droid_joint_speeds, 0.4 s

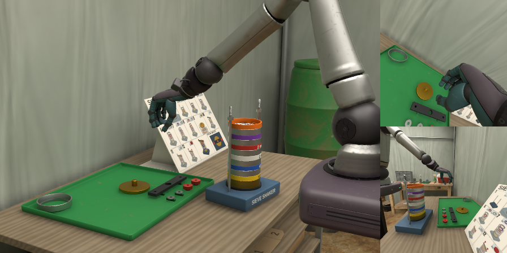R joints 19 24 13 106 50 -2 -57, 630 -59 243, 25 -3 -97, 97 -7 25, 20, tips 15 29 124, 21 64 125, 4 64 125, -13 65 122, -27 67 109. Torso joints 705. Base. Camera -113 1058 551, 48 -84 -23, -87 -50 0

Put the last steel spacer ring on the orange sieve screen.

[-1.20, 0.53, -1.10, -0.45, 0.59, 0.04, 0.23, 0.79, 0.000, 0.000, 0.000, 0.000, 0.000, 0.000, 0.000, 0.000, 0.000, 0.000, 0.000, 0.000, 0.000, 0.000, 0.000, 0.000, 0.000, 0.000, 0.000]
